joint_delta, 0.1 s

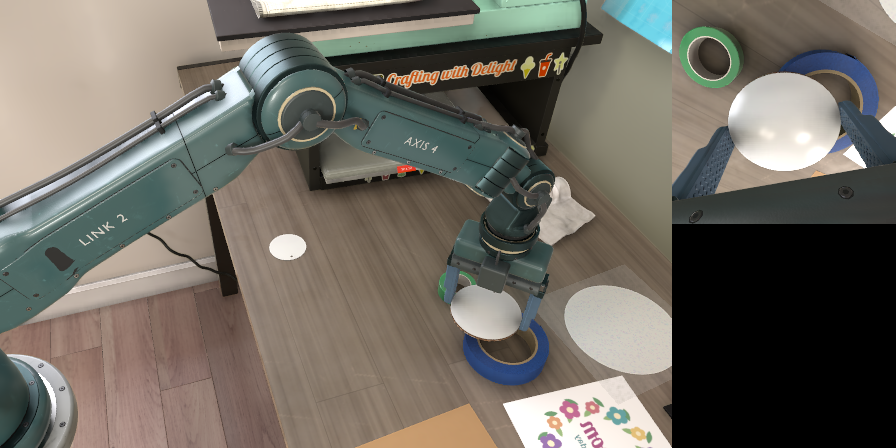R joints 41 61 67 0 52 -40, 456 -390 66, 0 0 -100, 0 -100 0, 94. Camera -123 -445 714, 66 32 -68, 45 -89 1

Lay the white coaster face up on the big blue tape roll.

R524532444503523474497
